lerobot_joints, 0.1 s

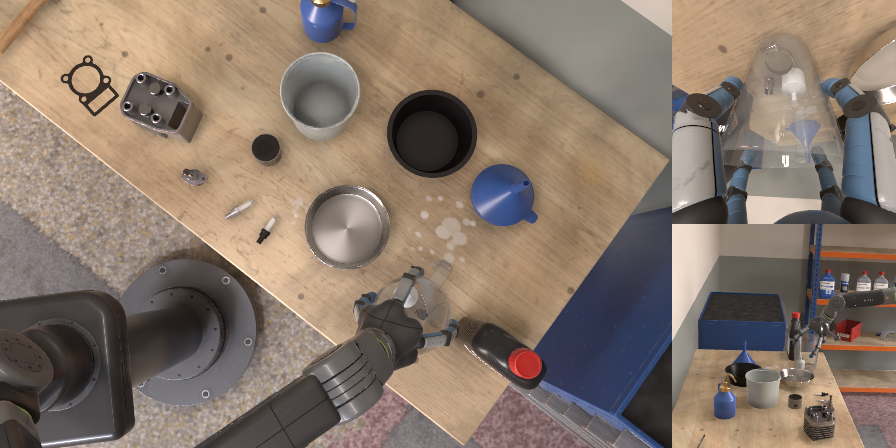R joints -39 -43 -109 90 138 -46 136, 40 -628 969, 21 -47 -86, 89 -27 36, 118, tips 0 -71 149, 67 -1 150, 2 63 149, -66 -2 149. Camera 106 -518 1807, 10 -1 -99, -13 -99 0
{"j1.pos": -38.6, "j2.pos": -43.5, "j3.pos": -109.1, "j4.pos": 90.2, "j5.pos": 137.7, "j6.pos": -46.2, "j7.pos": 136.1, "grip.pos": 78, "thumb_x.pos": 0.0, "thumb_y.pos": -70.8, "thumb_z.pos": 149.4, "index_x.pos": 67.4, "index_y.pos": -0.8, "index_z.pos": 149.8, "middle_x.pos": 1.8, "middle_y.pos": 62.9, "middle_z.pos": 149.1, "ring_x.pos": -65.7, "ring_y.pos": -1.5, "ring_z.pos": 148.6}

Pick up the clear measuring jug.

{"j1.pos": -43.4, "j2.pos": -40.0, "j3.pos": -107.5, "j4.pos": 82.1, "j5.pos": 141.7, "j6.pos": -66.9, "j7.pos": 134.7, "grip.pos": 69, "thumb_x.pos": 0.0, "thumb_y.pos": -46.2, "thumb_z.pos": 150.4, "index_x.pos": 26.4, "index_y.pos": -1.1, "index_z.pos": 146.8, "middle_x.pos": -0.7, "middle_y.pos": 30.4, "middle_z.pos": 148.0, "ring_x.pos": -29.8, "ring_y.pos": 0.9, "ring_z.pos": 147.5}
